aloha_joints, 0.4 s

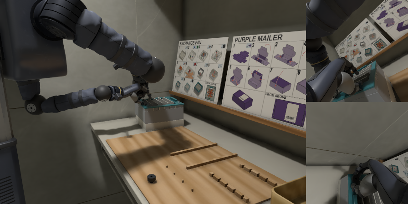R joints 57 15 -70 85 37 -65 35, 581 38 941, 0 0 -100, 85 52 0, 25, tips 14 28 124, 24 67 125, 7 69 126, -10 40 61, -21 40 55. L joints 6 2 -47 99 -56 -36 60, 524 -83 945, 70 -21 -69, -66 19 -73, 11, tips 14 -29 124, 15 -66 125, 6 -44 74, -10 -40 66, -21 -40 59. Torso joints 785. Base. Camera -275 -886 1189, 71 67 -22, 69 -73 -3
[0.104, 0.027, -0.822, 1.727, -0.976, -0.634, 1.049, 0.12, 0.014, -0.029, 0.124, 0.015, -0.066, 0.125, 0.006, -0.044, 0.074, -0.010, -0.040, 0.066, -0.021, -0.040, 0.059, 0.993, 0.270, -1.229, 1.490, 0.649, -1.131, 0.610, 0.26, 0.014, 0.028, 0.124, 0.024, 0.067, 0.125, 0.007, 0.069, 0.126, -0.010, 0.040, 0.061, -0.021, 0.040, 0.055, 0.785, 0.000, 0.000, 0.000]

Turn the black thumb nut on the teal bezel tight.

[0.102, 0.027, -0.820, 1.709, -0.982, -0.629, 1.058, 0.33, 0.014, -0.008, 0.126, 0.015, -0.066, 0.125, 0.006, -0.044, 0.074, -0.010, -0.040, 0.065, -0.021, -0.040, 0.059, 1.090, 0.280, -1.257, 1.263, 1.316, -0.975, -0.403, 0.27, 0.015, 0.026, 0.125, 0.024, 0.067, 0.125, 0.007, 0.068, 0.126, -0.010, 0.040, 0.065, -0.021, 0.040, 0.057, 0.785, 0.000, 0.000, 0.000]
